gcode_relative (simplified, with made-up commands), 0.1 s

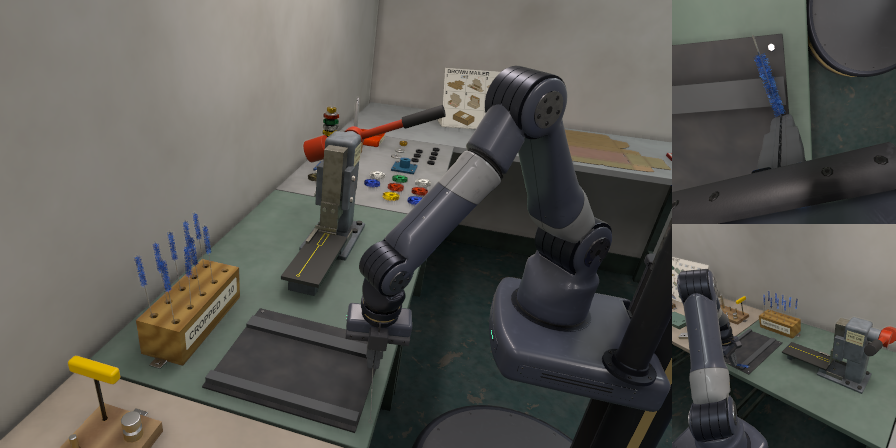R 400 267 21, 2 -12 -99, -99 -17 0, 1. Base. Camera 330 963 660, 20 -87 -46, -96 -26 6

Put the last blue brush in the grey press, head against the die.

G91 G1 X0.2 Y-0.2 Z15.3 A0.0 B0.0 C0.0 S0.0
